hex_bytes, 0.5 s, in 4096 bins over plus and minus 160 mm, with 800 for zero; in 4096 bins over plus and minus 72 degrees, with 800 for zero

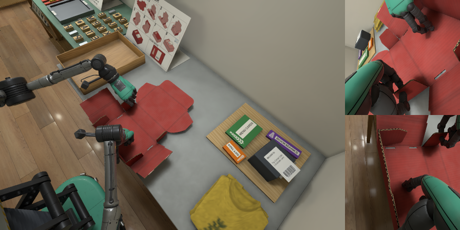R -182 698 257, -1 94 -35, 1 35 94, 96, tips 16 -8 123, 24 106 124, 7 103 124, -10 41 66, -22 39 60. L -171 682 485, 18 97 17, -69 0 73, 0, tips 18 -36 107, 19 -50 108, 6 -45 62, -10 -43 56, -22 -42 51. Base. Camera 734, 4 85 52, 100 -4 0

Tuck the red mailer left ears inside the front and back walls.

7FC8027FF8077FD7FB00C7F38007F98008008007F47F88028008008008008008008D57FC7677FD72E7F5FE6800800800800800800800800800800800800800800800800800800
